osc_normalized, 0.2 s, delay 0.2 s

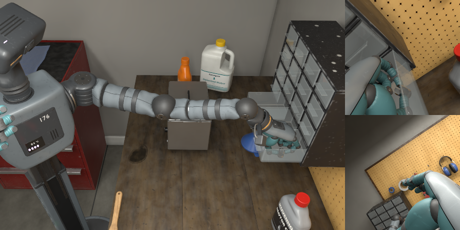R 349 -109 655, -19 98 -10, 89 21 41, 96, tips 15 -12 123, 21 106 124, 4 106 125, -13 107 122, -28 104 102. L 619 531 260, 12 12 -98, -70 -70 -17, 8, tips 17 -31 107, 18 -62 108, 6 -45 63, -10 -43 56, -22 -42 51. Camera 808 -135 968, -53 52 -67, 70 72 0

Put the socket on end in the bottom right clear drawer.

[0.000, 0.000, 0.000, 0.000, 0.000, 0.000, -1.00, 0.000, 0.000, 0.000, 0.000, 0.000, 0.000, 0.000, 0.000, 0.000, 0.000, 0.000, 0.000, 0.000, 0.000, 0.000, 0.000, 0.000, 0.000, 0.000, 0.000, 0.000, 0.76, 0.000, 0.014, 0.000, -0.001, -0.012, -0.001, 0.000, 0.000, 0.000, 0.000, 0.000, 0.000, 0.000, 0.000, 0.000]
